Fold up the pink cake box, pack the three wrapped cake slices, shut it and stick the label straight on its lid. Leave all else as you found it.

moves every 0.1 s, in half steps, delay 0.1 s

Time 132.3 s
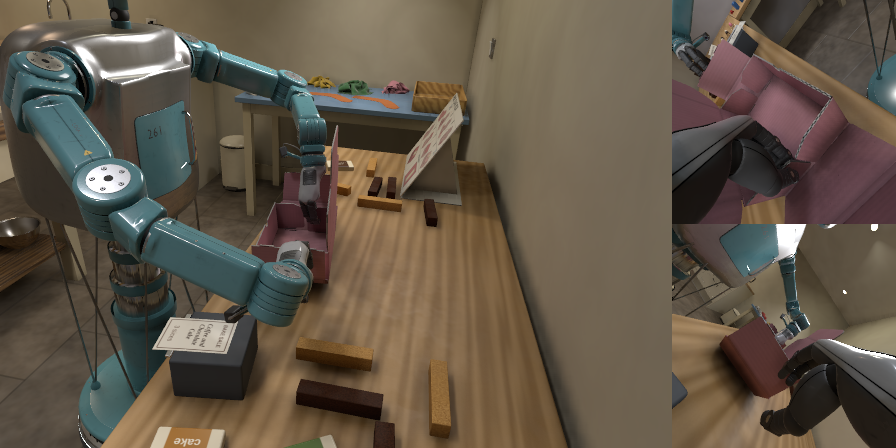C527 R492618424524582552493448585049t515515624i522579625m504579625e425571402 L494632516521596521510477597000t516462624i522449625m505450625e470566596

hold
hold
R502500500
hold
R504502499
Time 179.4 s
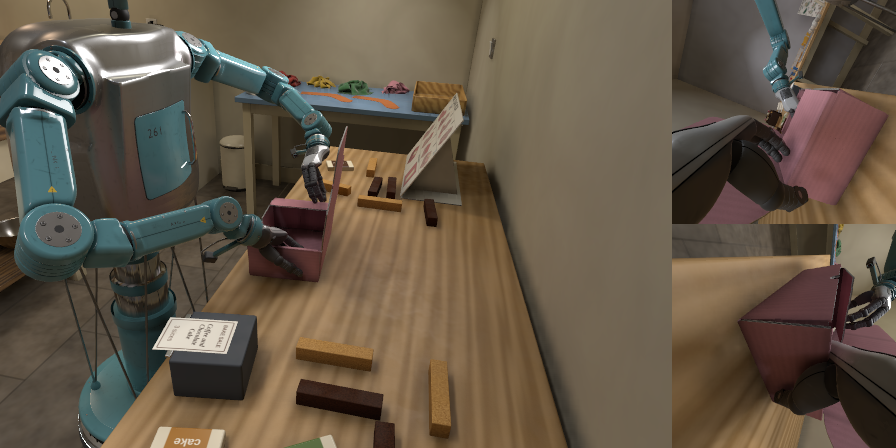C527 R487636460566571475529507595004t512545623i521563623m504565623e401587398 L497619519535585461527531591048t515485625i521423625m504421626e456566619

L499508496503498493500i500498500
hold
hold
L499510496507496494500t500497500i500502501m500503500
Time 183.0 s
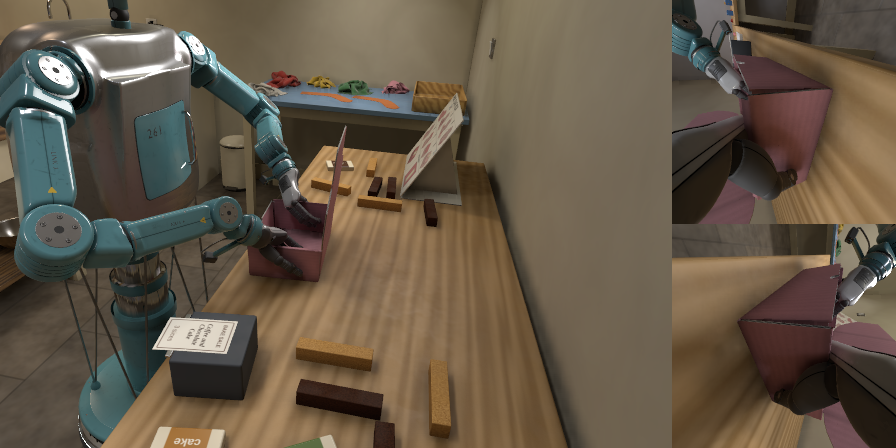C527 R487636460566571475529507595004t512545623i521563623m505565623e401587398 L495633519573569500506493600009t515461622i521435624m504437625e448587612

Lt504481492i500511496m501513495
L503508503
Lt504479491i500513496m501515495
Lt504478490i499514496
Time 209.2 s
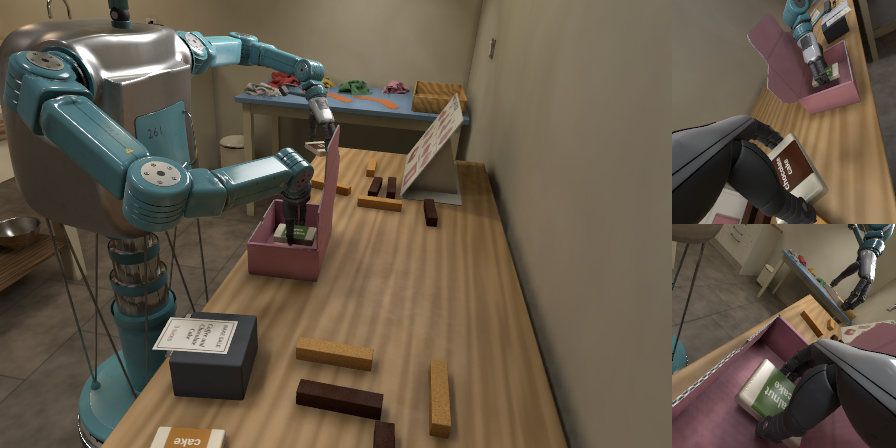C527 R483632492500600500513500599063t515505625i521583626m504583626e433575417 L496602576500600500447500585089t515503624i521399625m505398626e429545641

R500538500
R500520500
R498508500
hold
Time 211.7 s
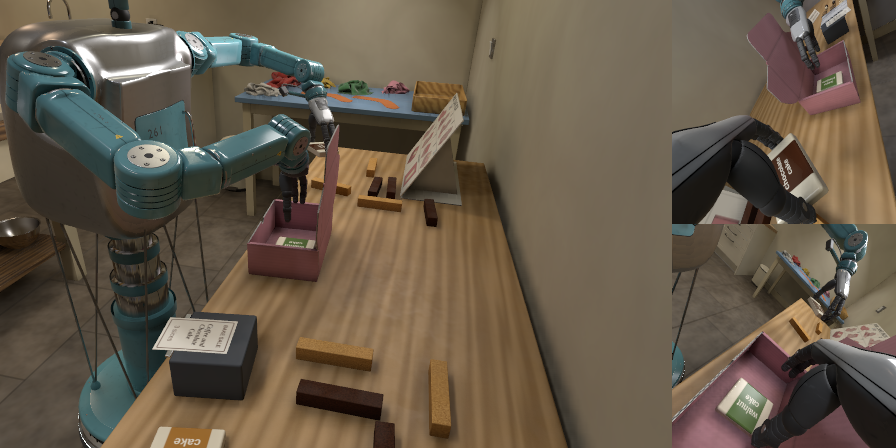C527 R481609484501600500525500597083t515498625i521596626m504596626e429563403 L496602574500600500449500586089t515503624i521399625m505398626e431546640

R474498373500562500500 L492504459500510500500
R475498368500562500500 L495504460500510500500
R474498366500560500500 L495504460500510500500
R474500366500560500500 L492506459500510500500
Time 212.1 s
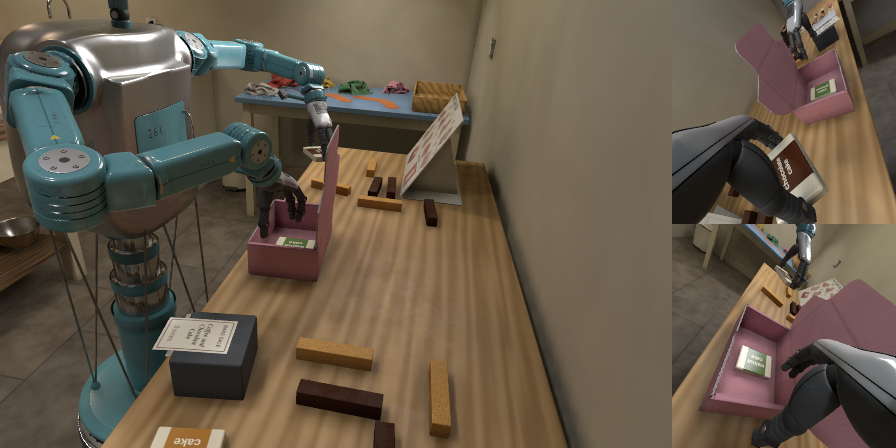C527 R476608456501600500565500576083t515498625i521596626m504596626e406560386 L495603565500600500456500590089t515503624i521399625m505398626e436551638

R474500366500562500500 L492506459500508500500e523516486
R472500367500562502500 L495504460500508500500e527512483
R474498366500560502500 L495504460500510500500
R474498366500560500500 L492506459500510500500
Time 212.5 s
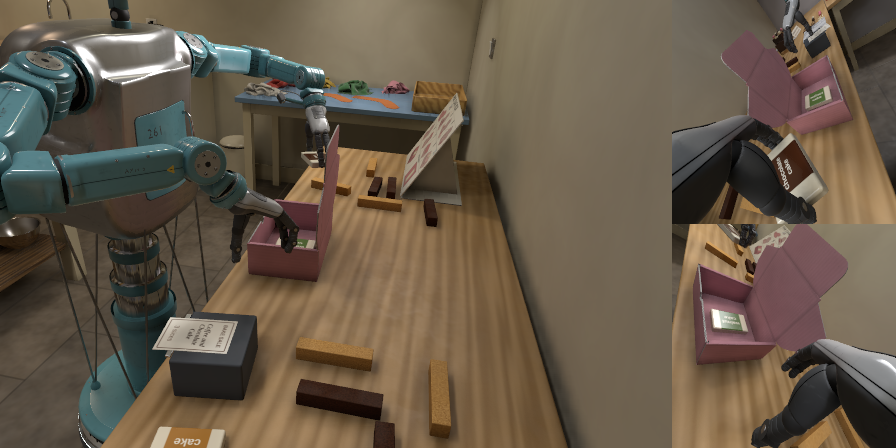C527 R470608428500600501592500540083t515498625i521596626m504596626e385554379 L493604556500600500462500592089t515503624i521399625m505398626e442554634

R474500366500560500500 L492506459500510500500
R474500366498560500500 L495504460500510500500
R474500366498562500500 L495506460500510500500
R474498366500562500500 L494506458500510500500
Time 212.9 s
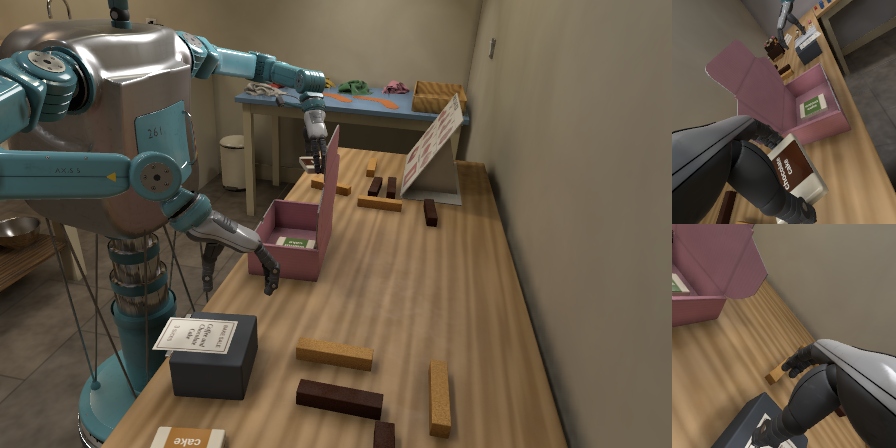C527 R465608399500600500600500496083t515498625i521596626m504596626e371547378 L492605548500600500469500595089t515503624i521399625m505398626e447558630

R474498366500562500500 L492504459500510500500
R475502376498564500500 L494504458500510500500
R478504390498568500500 L493506454500510500500
R482512406500570500500 L489508437500514500500
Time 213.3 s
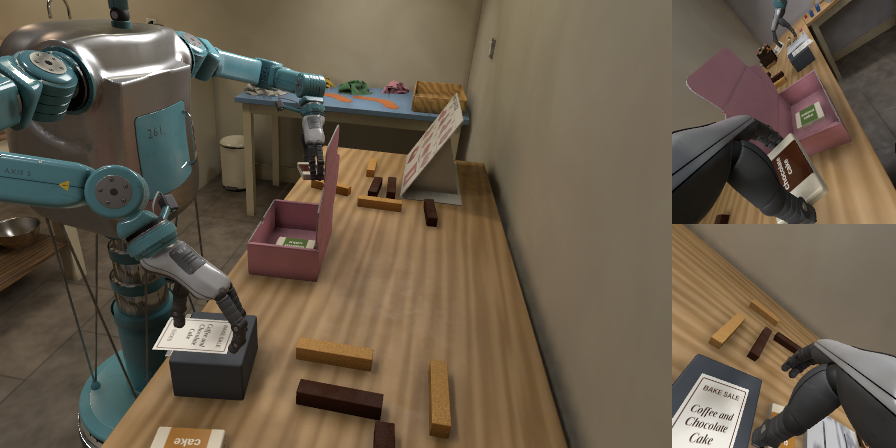C527 R459608372500600500587500451083t515498625i521596626m504596626e367545378 L490606539500600500476500597089t515503624i521399625m505398626e453563624

R484524417500570500500 L486510415498520500500
R490536439498572500500 L485512395500524500500
R495546462498572500500e547528499 L482514381500528500500
R501550485500572500500 L479516378500530500500e553522393
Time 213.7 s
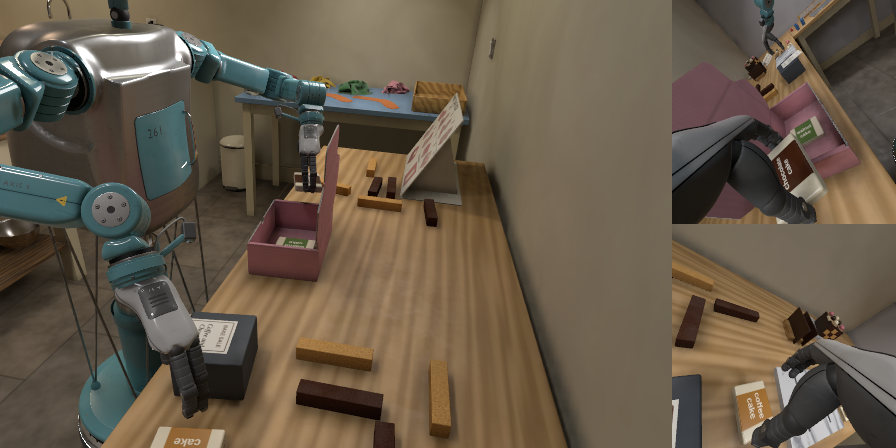C527 R456614356500600500550500413083t515498625i521596626m504596626e373549378 L487609519500600500491499600089t515503624i521399625m505398626e464570607

R501548496500570500500 L480514379498528499500
R500544502498560500500 L484512399498524499500
R500534502498544500500 L488508425500518500500i501507502m499502500
R501518504500526500500 L494504456500510500500
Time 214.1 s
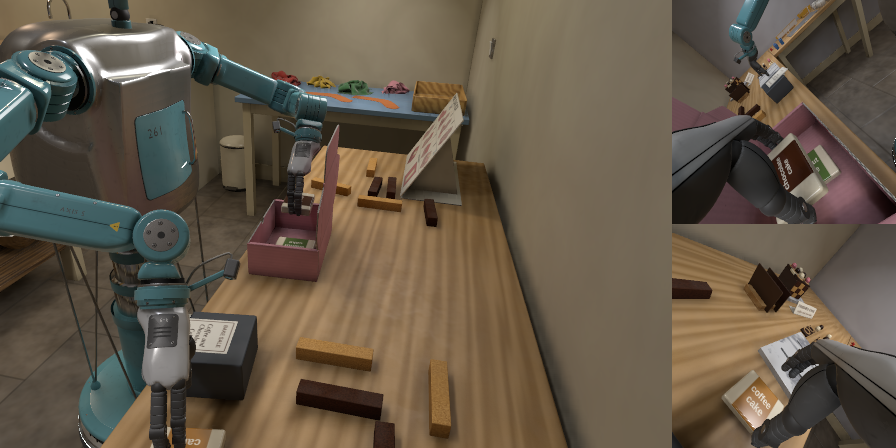C527 R456623354500600500505500400083t515498625i521596626m504596626e384556379 L484612496500600500511500599089t515503624i521399625m505398626e471573586

R500506502
L498500499
hold
Rt500499500m500499500
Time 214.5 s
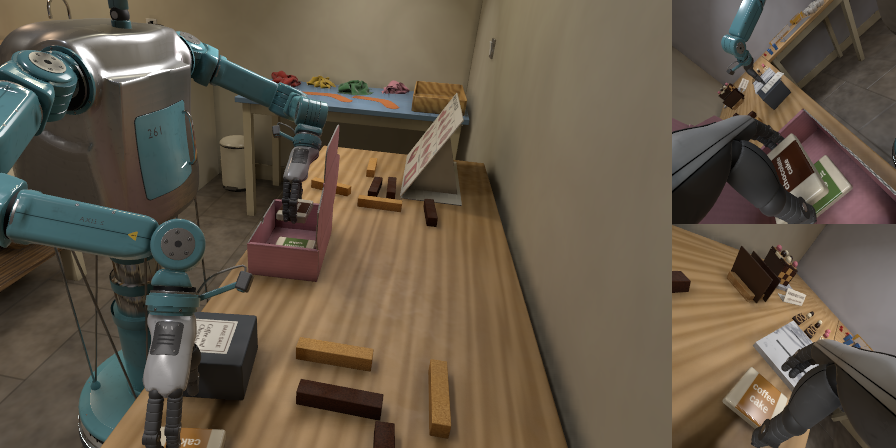C527 R456625355500600500498500400083t515498625i521596626m504596626e386557379 L483612492500600500514500599090t515503624i522399625m504398626e471573584

R503510497500498500500m500500499 L502514500
R506524492500496500500t500504501i500497501m500498500 L502536500
R504534493500496500500t500501500i500499500m500499500 L500552500
R503536495500496500500 L498558500
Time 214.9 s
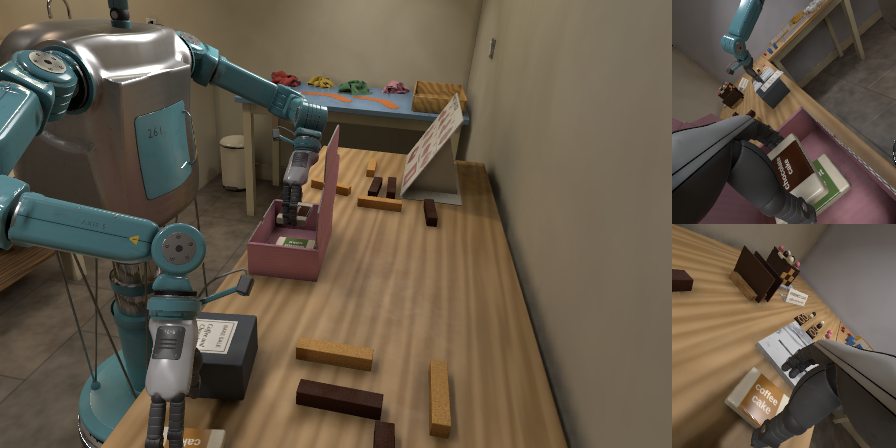C527 R457628354500600500499500400081t515498625i521595626m504595625e387559380 L483617492500600500513500599090t515503624i522399625m504398626e470576584

R501534498t500503500i500498500m500498500 L500558500
R500532500t500497499i500502499m500501500 L500556500
R500528500t500498500i500501500m500501500 L500546500
R500526500t500502500i500498500m500499500 L500532500
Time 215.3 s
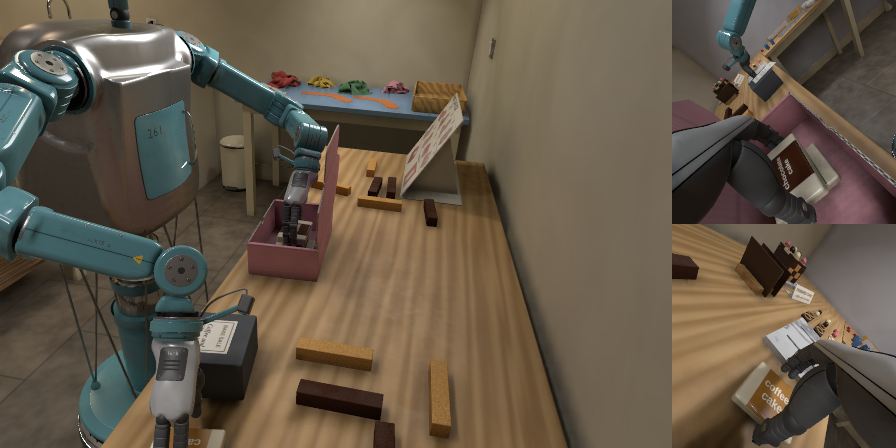C527 R457635353500600500501500400080t515499625i521594626m504594625e388561381 L483629492500600500514500599090t515503624i522399625m504398626e467581583

R500518500t500501500i500499500m500501500 L498518500
Rt500503500i500498500m500499500 L500506500
Rt500505500i500496500m500498500
R498500500t500499500i500502500m500501500 L500500500
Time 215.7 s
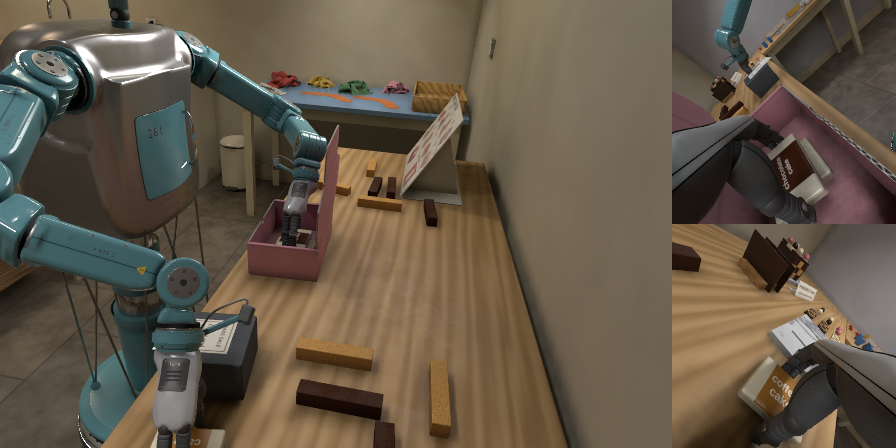C527 R457638353500600500501500400079t515500625i521593626m504594625e389562381 L483633492500600500514500599090t515503624i522399625m504398626e467582583

Ri500500499m500499500 Lt501491501i499506501m500502500
R500500500t500502500i500497500m500495500 Lt501496501i499503501m500501500
Rt500502500i500496500m500495500 Lt500501500i500499500m500499500
Rt500502499i500494500m500495500
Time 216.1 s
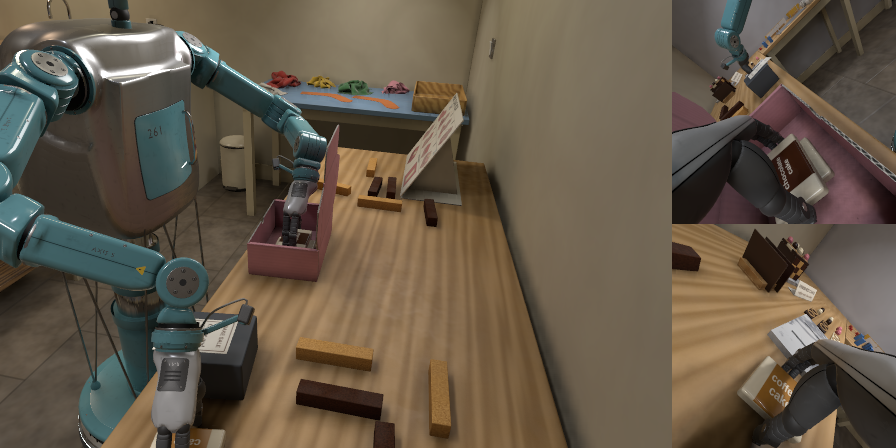C527 R457639353500600500501500400075t515501625i521591625m504591625e389562381 L483633492500600500513500599091t515504624i521398625m504398626e466582583

Rt500502499m500495500 Lt500501500i501499500m500498500
Ri500495500m500495500 Lt500502500i500499500m500497500
Rt500505500i500495500m500495500 Lt500503500i500497499
Rt500506500i500495500m500495500 Lt500508498
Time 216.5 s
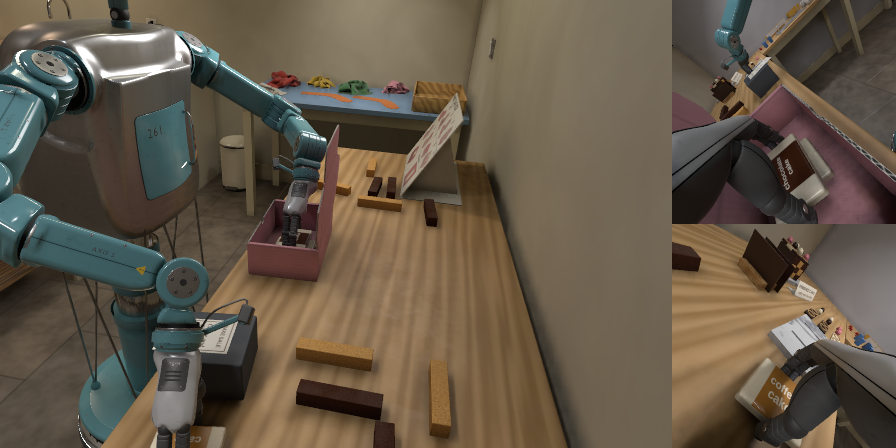C527 R457638353500600500501500400067t515504624i521586625m504585625e389562381 L483633492500600500513500599096t515507624i522395625m504396626e466582583

Rt500502500i500499500m500499500 Lt500506499m500499500
Rt500506500i500498500 Lt500503500
Rt500510500i500495500m500498499 Li499498499
hold
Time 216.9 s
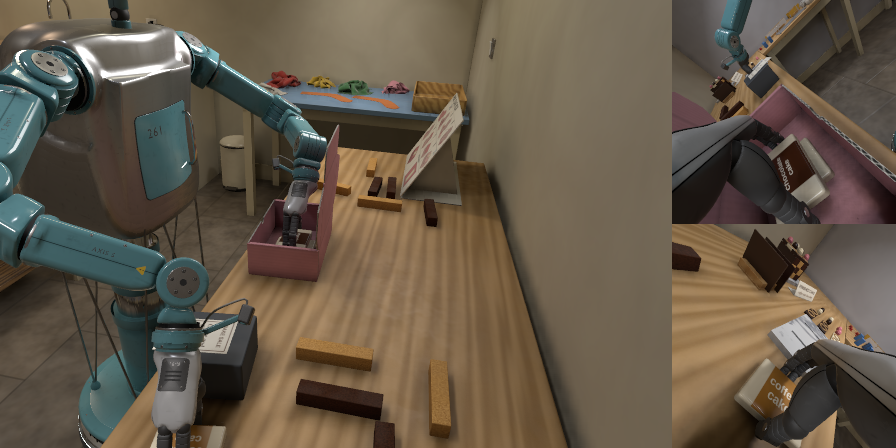C527 R457638353500600500501500400065t515505624i521584625m504585626e389562381 L483633492500600500513500599096t515513623i522395625m504394626e467582583

Ri500494500m500496499
hold
Rm500496500 Li500496499
hold
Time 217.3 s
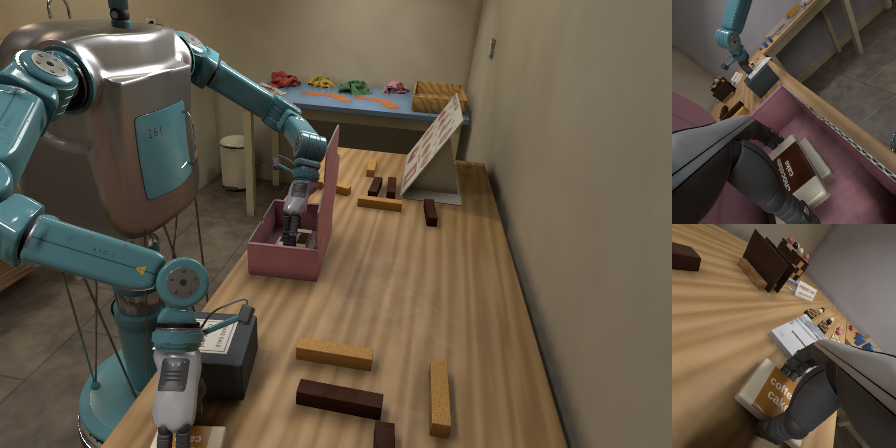C527 R457638353500600500501500400063t515506624i521584625m504584625e389562381 L483633492500600500513500599096t515512623i521396625m504394626e467582583

Li500498499
hold
hold
hold
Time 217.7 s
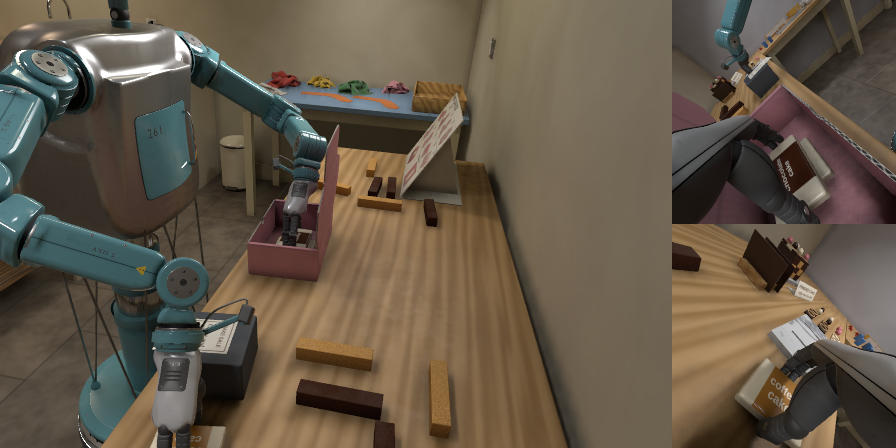C527 R457638353500600500501500400063t515506624i521584625m504584625e389562381 L483633492500600500513500599096t515512623i521394624m504394626e466582583

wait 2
R500498500
R500478500 L500480500
R500446500 L500452500
R500420500 L500428500
R500406502 L500418500e522460505
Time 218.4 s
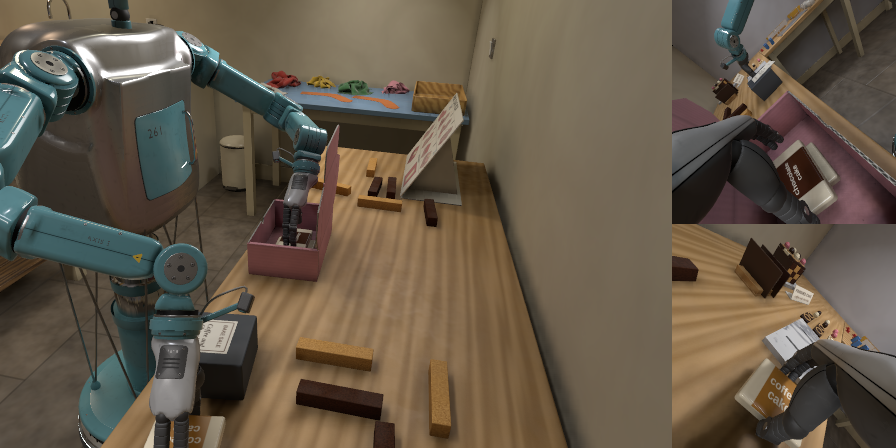C527 R457629353501600500501500400063t515506624i521584625m504584625e386559380 L483624492500600500513500599096t515512623i521394624m504394626e468579584

R501406512500494500500 L501416506500498500500
R503418528500486502500 L501424514499494502500
R508444560500464502500e476470493 L503442530497486505500
R512472594500442500500 L506462544496476507500
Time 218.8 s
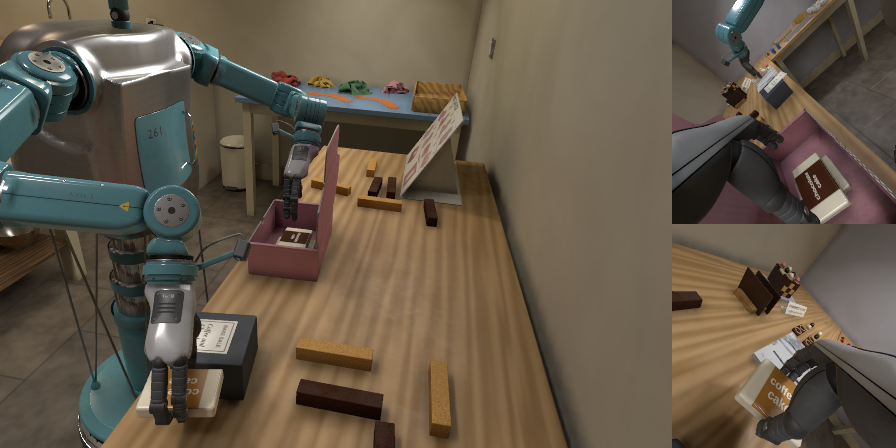C527 R458612360500600500514500401063t515506624i521584625m504584625e382552378 L483608495499600499508501600096t515512623i521394624m504394626e471571588

R515488614500430500500 L509476553494472510500
R514494620500426500500 L508480558492470510500
R514494620500424502500t501509501i499494500 L508480558494470508500
R515494622502424501500 L508480558494472508500
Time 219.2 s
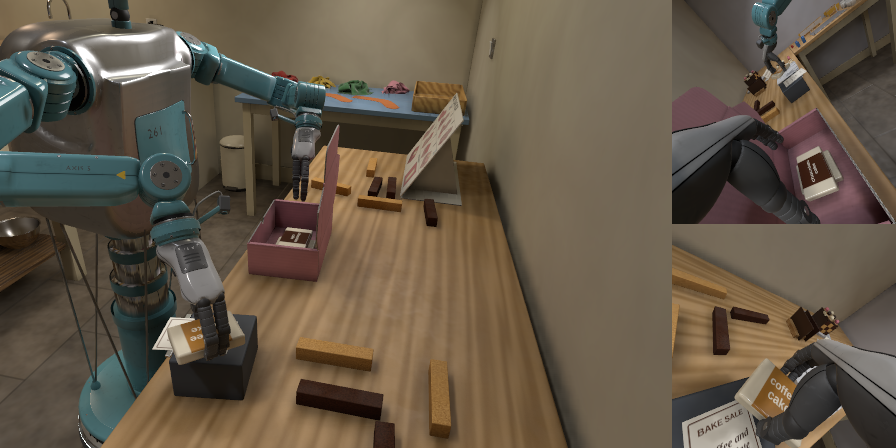C527 R461610385500600499563499422063t515506624i521584625m504584625e377550378 L485603507493600493486506599096t515512623i521394624m504394626e466570602

R517494621502424500500 L510478557494472510500
R517494621502424500500 L508480558494470510500
R518496621502424500500 L508480558494470510500
R520498621500426500500e538512503 L508478558494472510500
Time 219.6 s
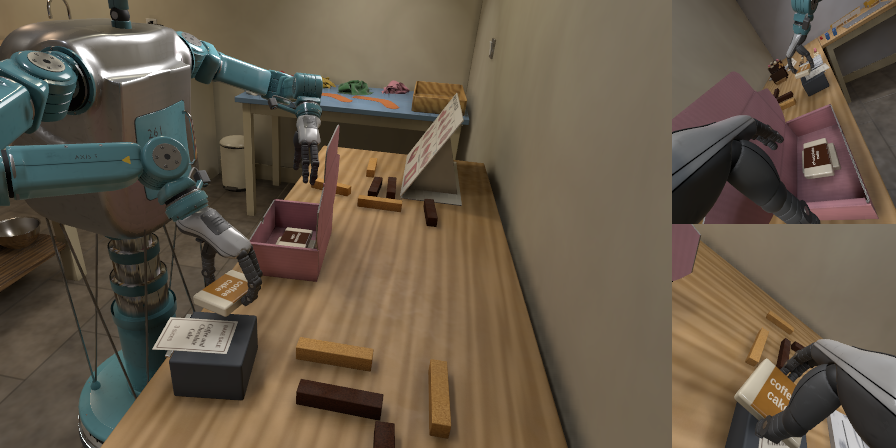C527 R465608411500600500595500468063t515506625i521584626m504584625e380552378 L486599519489598486465509593096t515512623i521394624m504394626e459567615

R522500620500426500500e551514506 L508478558494472510500
R524500620502426501500e560520512 L508480558494470508500
R524504620502426501500e568522517 L508480558494470508500
R526506619500424500500e580520524 L508478558494470508500
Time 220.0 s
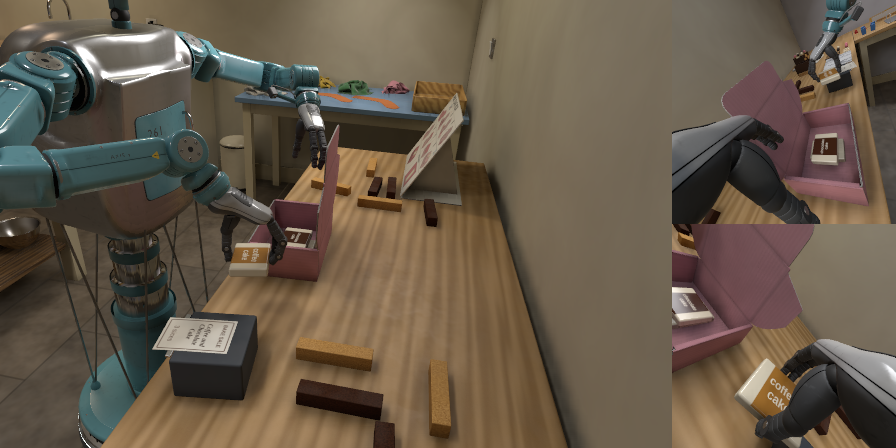C527 R469608436500600500598500522063t515506625i521584626m504584625e393556380 L488594531487597479445511583096t515512623i521394624m504394626e450561626

R528508619500424500500 L506480558494472510500
R530508618500426500500 L508480558494472510500
R530508618502426500500 L506480558494470510500
R528508617500424500500 L508478558494470508500
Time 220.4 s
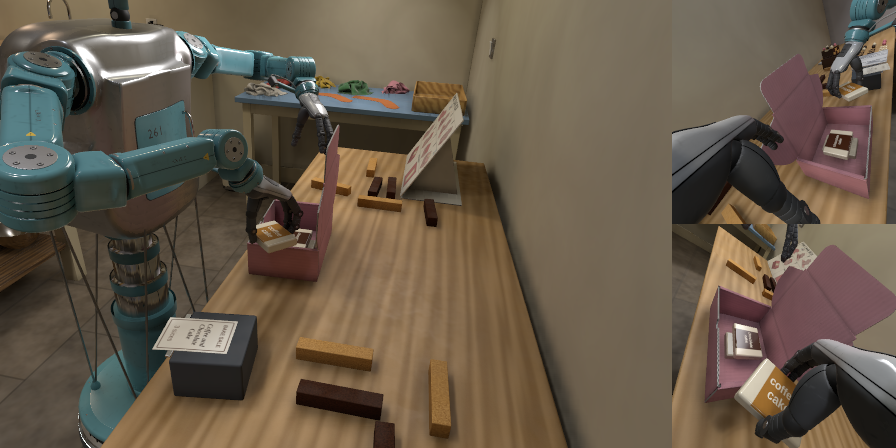C527 R476610462499600500571500570063t515506625i521584626m504584625e413560389 L489589543486595471427510568096t515512623i521394624m504394626e440553635

R530508616500424498500 L508478558494472508500
R530508616500426498500 L508480558494472510500
R524506601502438500500 L506484550494476508500
R518504578502452500500e558504572 L503486538495480505500
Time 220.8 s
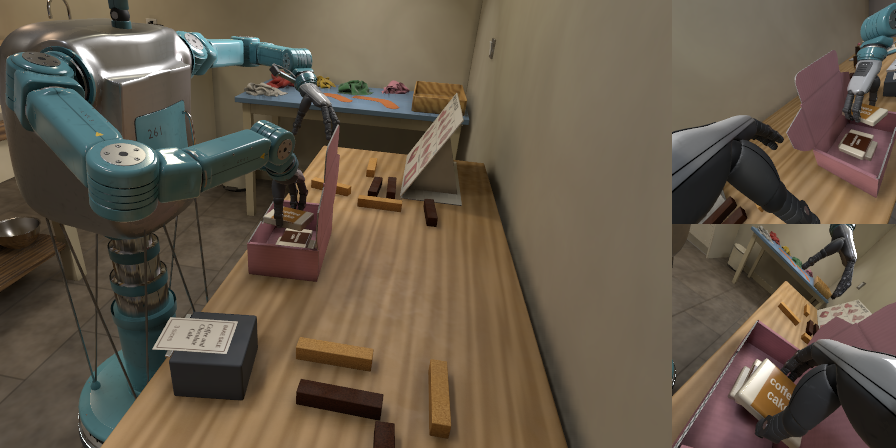C527 R481612486500600500526500596063t515506625i521584626m504584625e432563407 L491585555487592464415508551096t515512623i521394624m504394626e430544641

R511502545500470498500 L501492520
R504500516500488498500 L502496508500496502500
Rt499509500
R500500498 L500500498
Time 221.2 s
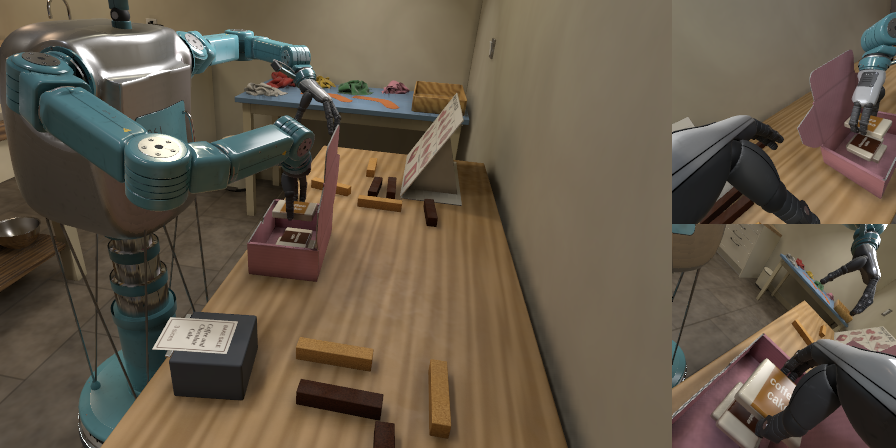C527 R483612492500600500513500599063t515506625i521584626m504584625e437563413 L491584558487592463412507547096t515512623i521394624m504394626e427542642

hold
hold
L500500500
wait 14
Rt501509500i500495500
hold
hold
hold
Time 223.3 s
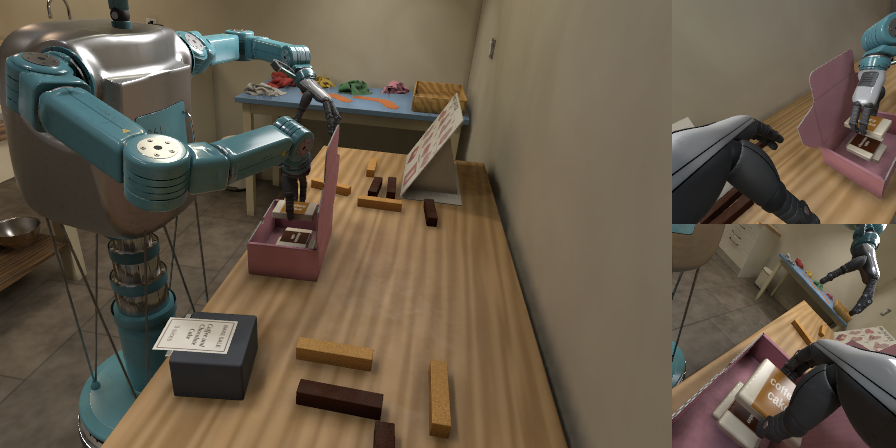C527 R483612492500600500514500599063t515506625i521584626m504584625e436563413 L491584558487592463412507547096t515512623i521394624m504394626e428542642

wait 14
R500526500 Lt500493502i500506502m500502500
R500550500 Lt500487502i500513502m500507500
R500562500 Lt500484501i500516501m500511499
R500560502 Li500512500m500511500
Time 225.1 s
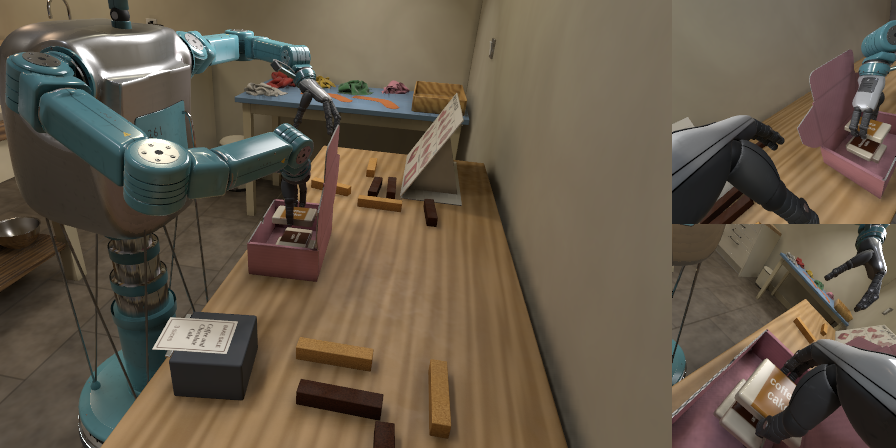C527 R483619492500600500514500599063t515506625i521584626m504584625e436568414 L491584558487592463412507547088t515503625i521403626m504398626e428542642

R500548500 Lt500491500i500510500m500512500
R500532500 Lt500490500i500511500m500512500
R500516500 Lt500487500i500511500m500512500
Lt500489500i500511500m500512500
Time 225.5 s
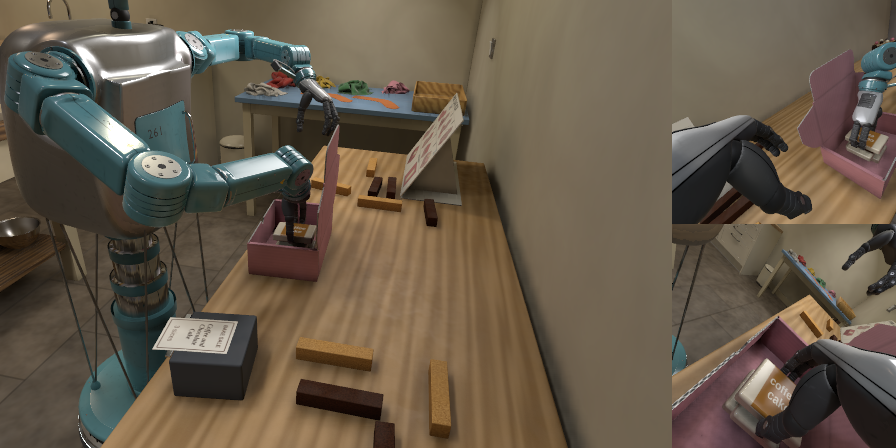C527 R483628492500600500514500599063t515506625i521584626m504584625e435572415 L491584558487592463412507547060t515490625i521418626m504413625e428542642

Lt500490500i500512500m500512500
Lt500491500i500505500m500512500
Lt500496500i500506500m500505500
Lt500497500m500505500
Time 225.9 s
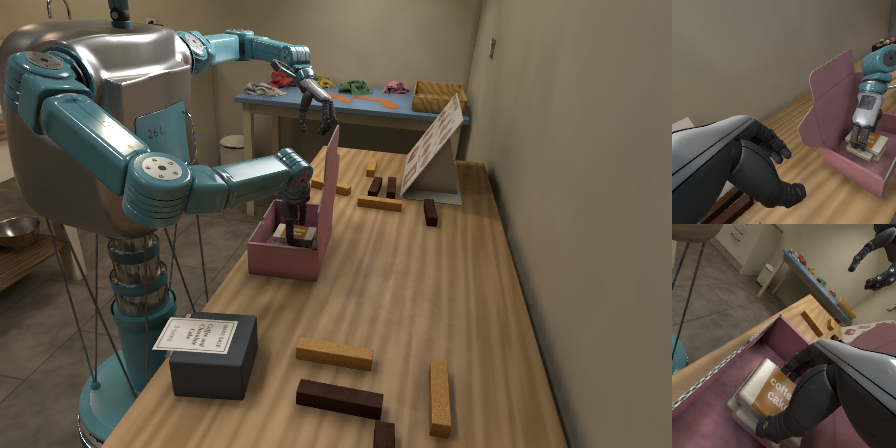C527 R483628492500600500514500599063t515506625i521584626m504584625e435572415 L491584558487592463412507547035t515478625i521429626m504428625e428542642

Lt500499499m500501499
Rt500504500i500497500m500499500 Lt500498500m500502500
Rt499500500i500499500m500499500 Lt500497499i500502499m500501500
Rt500499500i500501500m500501500 Lt501493499i500505499m500502500
Rt500499500i500502500m500502500 Lt500499500i501500500m500501500
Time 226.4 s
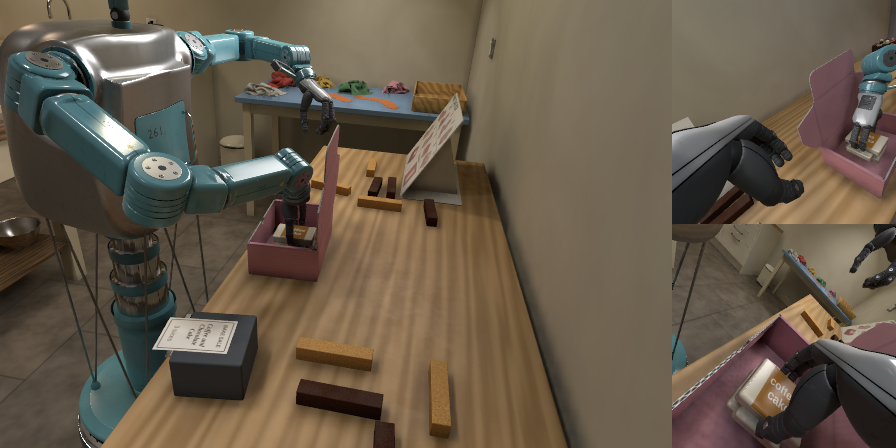C527 R483628492500600500514500599065t515504625i521584626m504584626e435572415 L491584558487592463412507547028t515475624i521433625m504431625e428542642

Rt500498500i500503500m500503500
Rt500498500i500503500m500503500
Rt500492500i500509500m500510500
Rt500494500i500509500
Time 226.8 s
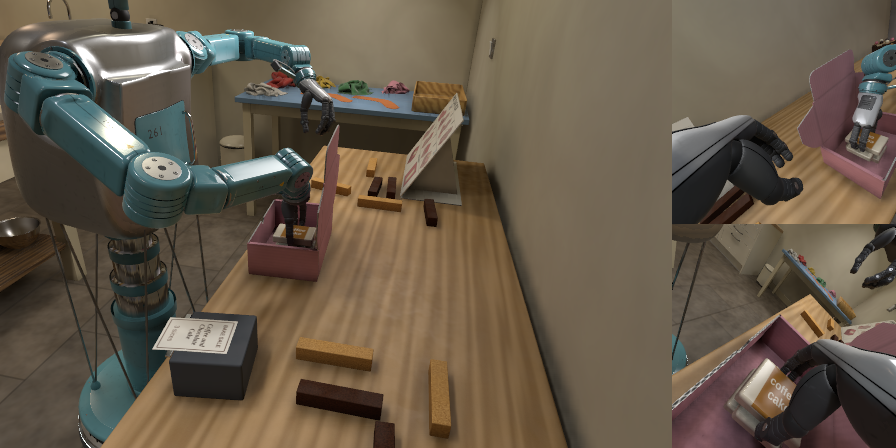C527 R483628492500600500514500599070t515502625i521588626m504587626e435572415 L491584558487592463412507547027t515474624i521433625m504431625e428542642

Rt500497500
hold
R500484500
R500458500
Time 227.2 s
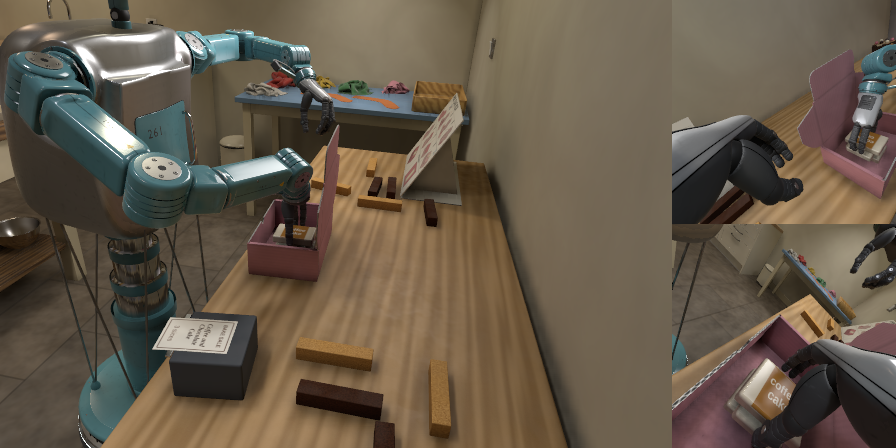C527 R483628492500600500514500599083t515498625i521596626m504596626e435571415 L491584558487592463412507547027t515474624i522432625m504431625e428542642

R500434498e507462488
R499418494e509452486
R496418474503512503500
R492430440510532508500
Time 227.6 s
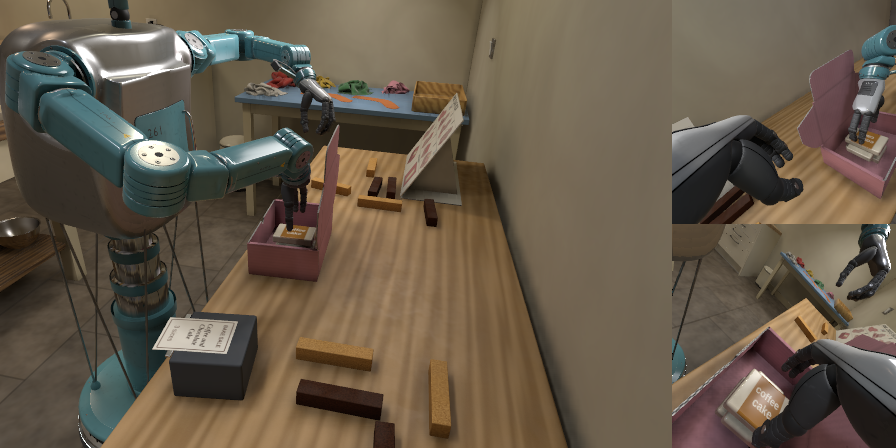C527 R483613491500600500514500599083t515498625i521596626m504596626e435563411 L491584558487592463412507547027t515474624i522432625m504431625e427542642

R488444408515548511500
R484452389517556512500
R482454383518560514500
R482454381518562516500e397470422
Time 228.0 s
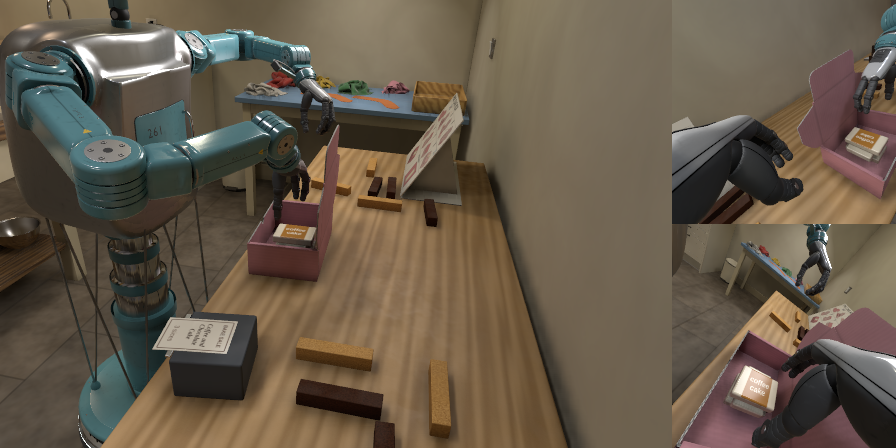C527 R480601471495599512549492587083t515498625i521596626m504596626e418559392 L491584557487592463412507547027t515474624i522432625m504431625e427542642

R482456379518562516500e394464433
R481456377518562514500
R482456381517560512500
R481458387517558512500
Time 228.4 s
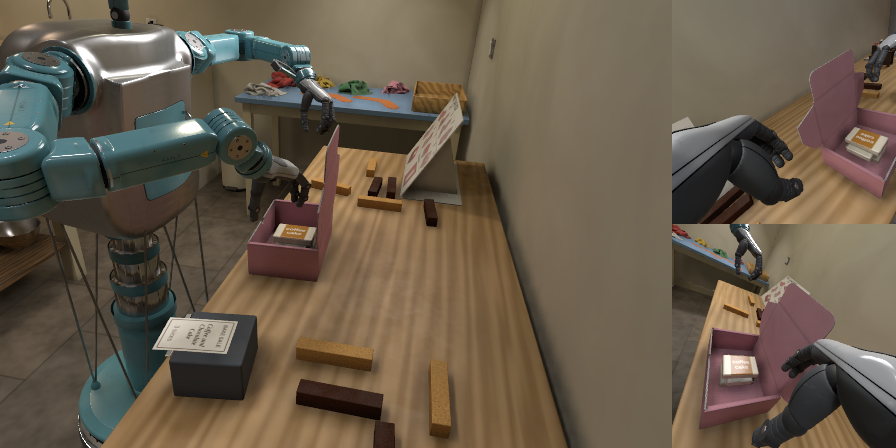C527 R476591446494596529583489554083t515498625i521596626m504596626e395552380 L491584557487592463412507547027t515474624i522432625m504431625e427542642

R483464403515548513500
R487474427511536510500
R493484454505522505500
R497494480502510501500
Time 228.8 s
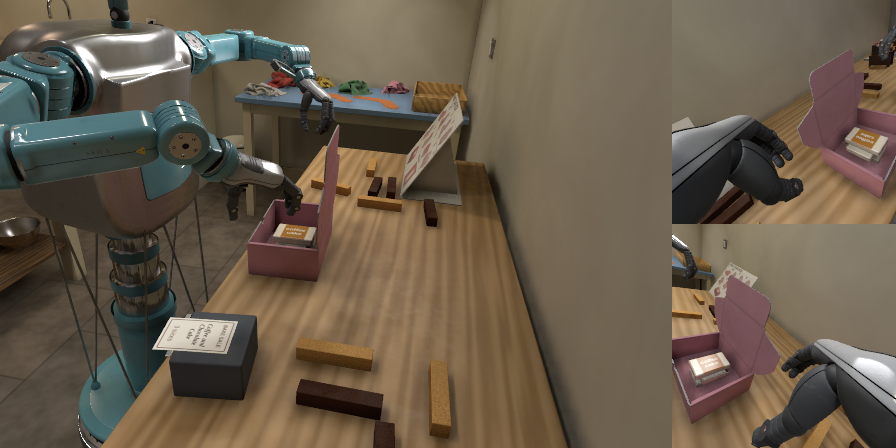C527 R473584428498592539597492524083t515498625i521596626m504596626e382548378 L491584558487592463412507547027t515474624i522432625m504431625e427542642

hold
hold
hold
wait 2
B491496506
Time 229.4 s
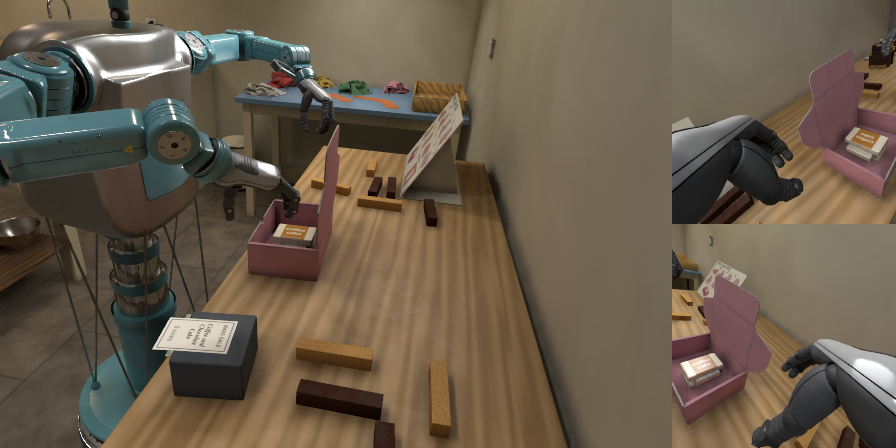C527 R472584426499592540597492521083t515498625i521596626m504596626e382547378 L491584558487592463412507547027t515474624i522432625m504431625e428542642

B477490515
B465484523
B461482526
B464483524
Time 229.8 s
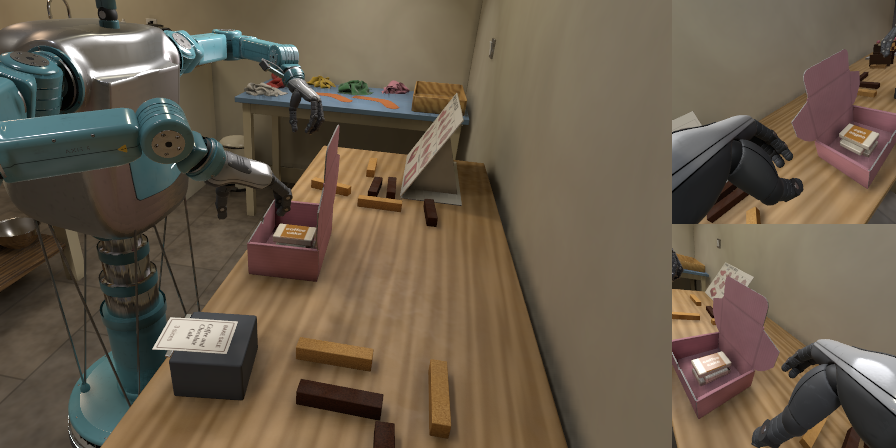C527 R465584429497592540596492526083t515498625i521596626m504596626e376547375 L476584561489592462410507542027t515474624i522432625m504431625e405542642

B475489517
hold
hold
hold
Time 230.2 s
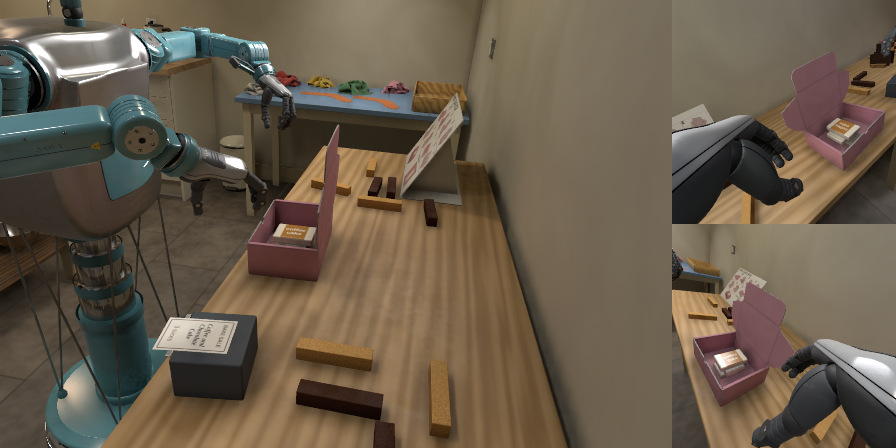C527 R458584431495592540595492530083t515498625i521596626m504596626e373547374 L464583563491592462408507538027t515474624i522432625m504431625e394542641

hold
hold
hold
hold
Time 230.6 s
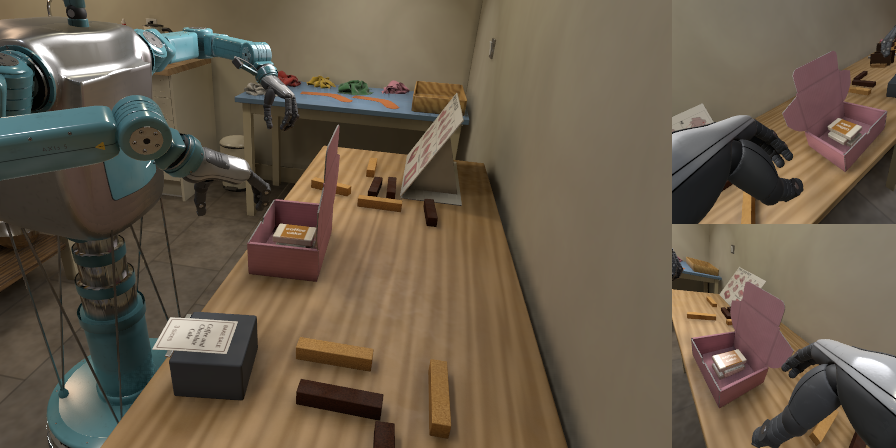C527 R459584431495592540595492530083t515498625i521596626m504596626e373547374 L465584563491592462408507539027t515474624i522432625m504431625e395542641

R523496503506508501500t500502500i500498500m500497500 L527496488494496503500
R543488504513516504500t500507500i500492500m500491500 L555488474489492506500
R564484507517522506500t500510500i500489500m500488500 L582486464485488508500
R574482510519526507500t500510500i500490500m500488500 L595484458481484511500
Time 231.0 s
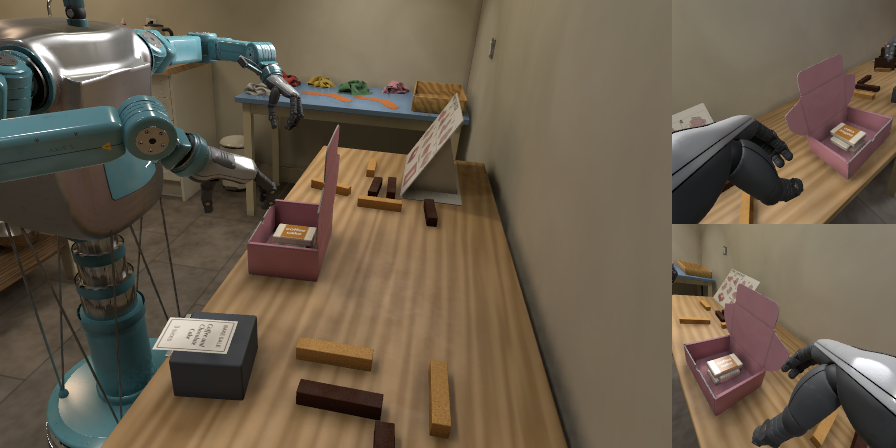C527 R465582432496589545597493522074t515502625i521591626m504590626e379549376 L473582560490589456406506535027t515474624i522432625m504431625e405550638

R578482509521528507500t500509500i500490500m500488500 L599482456479482509500
R578480509521530505500t500509500i500489500m500488500 L598482454481482509500
R578482509521530505500t500509500i500489500m500487500 L600482453481484509500
R575486514521530505500t500509500i500489500m500494500 L596486452481484509500e574520435
